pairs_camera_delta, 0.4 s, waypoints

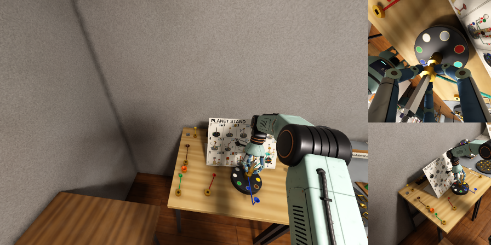R 349 246 704, -9 97 23, 95 1 32, 28, tips 0 -23 146, 18 8 145, -21 10 146. Base. Camera 733, 0 -79 -61

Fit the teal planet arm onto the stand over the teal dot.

position x=+1 y=+12 z=+10 rotation rx=-4.3 ry=-0.7 rz=+1.0 grip=-15 thumb thumb_x=+0 thumb_y=+8 thumb_z=-3 index index_x=-6 index_y=-1 index_z=-2 middle middle_x=+9 middle_y=-3 middle_z=-3 | base forward=+0 left=+0 turn_left=+0.0
